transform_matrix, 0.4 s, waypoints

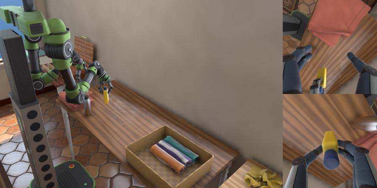R 487 -14 999, 0 0 -100, -78 63 0, 29, tips 0 -22 145, 12 24 147, -12 24 146. L 406 211 1071, 3 2 -100, 89 45 4, 91, tips 0 55 146, 12 -54 147, -12 -53 147. Base. Camera -393 -1499 1920, 57 67 -48, 77 -64 1
right matrix: -0.628 -0.778 0.002 0.487 -0.778 0.628 0.003 -0.014 -0.004 0.001 -1.000 0.999; gripper: 0.029; thumb: 0.000 -0.022 0.145; index: 0.012 0.024 0.147; middle: -0.012 0.024 0.146
left matrix: -0.447 0.894 0.035 0.406 0.894 0.447 0.017 0.211 0.000 0.039 -0.999 1.071; gripper: 0.091; thumb: 0.000 0.055 0.146; index: 0.012 -0.054 0.147; middle: -0.012 -0.053 0.147
base: 0.000 0.000 0.000

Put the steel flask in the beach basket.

right matrix: -0.375 -0.927 0.002 0.448 -0.927 0.375 0.001 -0.139 -0.001 -0.002 -1.000 1.052; gripper: 0.014; thumb: 0.000 -0.014 0.142; index: 0.012 0.017 0.145; middle: -0.012 0.017 0.145
left matrix: -0.289 0.957 0.011 0.354 0.957 0.289 0.001 0.078 -0.002 0.011 -1.000 1.037; gripper: 0.092; thumb: 0.000 0.055 0.145; middle: -0.012 -0.054 0.146
